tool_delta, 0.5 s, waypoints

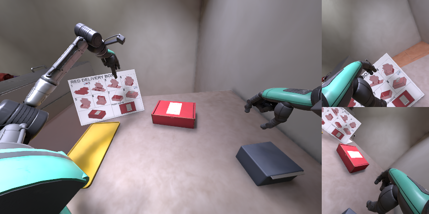R 288 249 269, -7 97 25, -23 -26 94, 32, tips 15 14 125, 15 79 125, 6 44 74, -10 40 66, -21 39 60. L -257 147 595, -4 97 23, 16 24 -96, 80, tips 15 1 125, 23 -94 125, 6 -94 125, -10 -40 66, -21 -39 60. Base. Head 31 26. Camera 1273, -5 56 83, 100 9 0

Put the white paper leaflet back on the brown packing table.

R500500500500500500501t500500500i500500500m500499500r500501500l500500500 L388426520500496485499t500499500i500500500m500500500r500500500l501500500 B500500500
